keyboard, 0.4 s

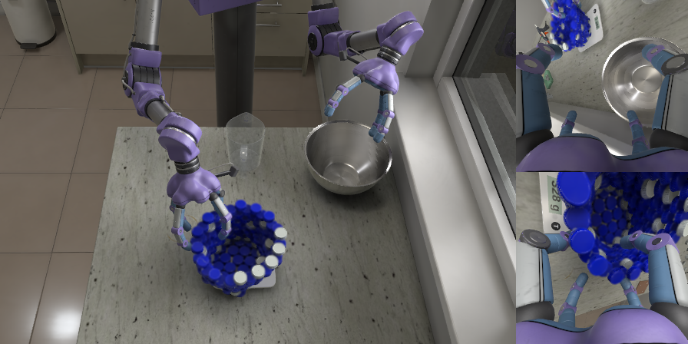R -96 1153 714, 20 89 -40, -53 -25 -81, 119, tips 0 -69 179, 57 0 179, 0 69 179, -57 0 179. L 299 1011 981, -43 72 -55, -52 30 80, 180, tips 0 100 179, 100 0 179, 0 -100 179, -99 0 179. Camera 2071, 3 79 62, 100 -4 0

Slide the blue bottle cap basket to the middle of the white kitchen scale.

R> z5 thumb 0 -10 0 index -15 0 0 ring 16 0 0
